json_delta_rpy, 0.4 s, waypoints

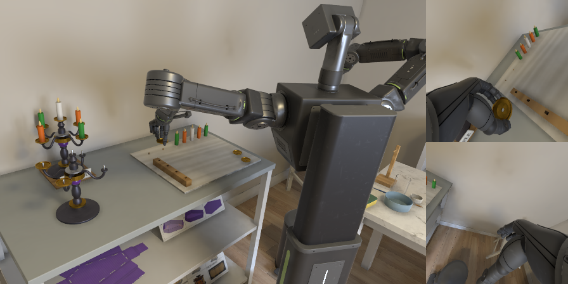R 482 -300 1184, 0 0 -100, 100 0 0, 81, tips 13 -10 103, 18 89 104, 3 90 105, -11 90 102, -24 88 86. L 360 462 1004, 0 -1 -100, -97 -24 0, 39, tips 13 -12 104, 20 -64 105, 5 -63 105, -9 -35 47, -18 -35 43. Base. Camera -803 594 1543, 87 -25 -42, -24 -97 9

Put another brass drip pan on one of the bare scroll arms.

{"right": {"position": {"x": 0.3, "y": -0.2, "z": -0.1}}, "left": {"position": {"x": -115.1, "y": 128.8, "z": 24.8}, "rotation": {"roll": 0.2, "pitch": 0.2, "yaw": -2.0}, "grip": 0.30, "thumb": {"thumb_x": 0.9, "thumb_y": -12.7, "thumb_z": -1.8}, "index": {"index_x": -0.8, "index_y": 7.7, "index_z": -1.1}, "middle": {"middle_x": 0.8, "middle_y": 5.5, "middle_z": -1.9}, "ring": {"ring_x": -0.2, "ring_y": -0.2, "ring_z": -0.2}, "little": {"little_x": 0.4, "little_y": 0.0, "little_z": -0.1}}}
